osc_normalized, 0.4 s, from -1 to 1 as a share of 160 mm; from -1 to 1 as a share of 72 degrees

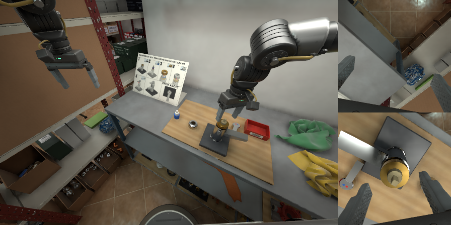R 459 -263 189, 0 0 -100, -19 98 0, 69. L 541 327 309, 0 0 -100, 0 100 0, 110. Base. Camera 132 -3 541, 72 -3 -70, -4 -100 0

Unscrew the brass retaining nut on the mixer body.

[-0.002, 0.003, -0.205, 0.000, 0.000, 0.000, -0.26, 0.000, 0.000, 0.000, 0.000, 0.000, 0.000, -1.00, 0.000, 0.000, 0.000]
